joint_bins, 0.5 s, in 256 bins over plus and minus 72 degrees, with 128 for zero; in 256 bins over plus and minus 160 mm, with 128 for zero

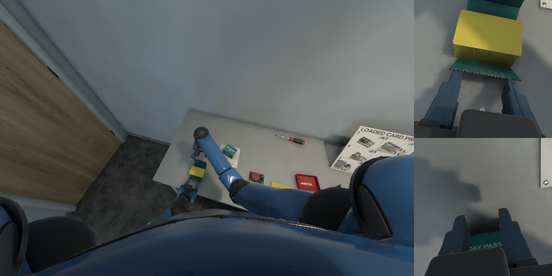R joints -26 17 81 0 -98 49, 495 -17 77, 0 0 -100, -39 -92 0, 38. L joints -46 -32 107 -32 -34 44, 329 53 37, 69 -28 -67, -38 -92 0, 50. Torso joints 765. Base. Camera 100 -7 877, 54 -5 -84, -10 -100 0

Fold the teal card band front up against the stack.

120 120 144 128 121 136 104 128 128 128 128 128 128 135 128 128 128 128
